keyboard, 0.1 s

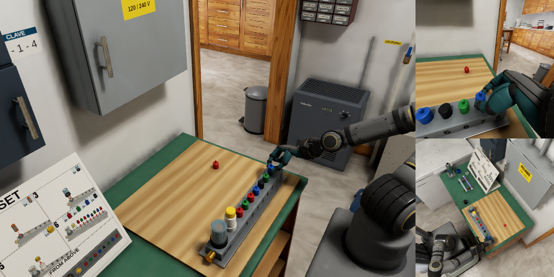R 196 674 810, -62 74 -26, -36 3 93, 8, tips 13 25 104, 14 53 105, 5 37 53. Base. Camera 1579, -1 57 82, 100 2 0

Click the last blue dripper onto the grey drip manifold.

> f3 x8
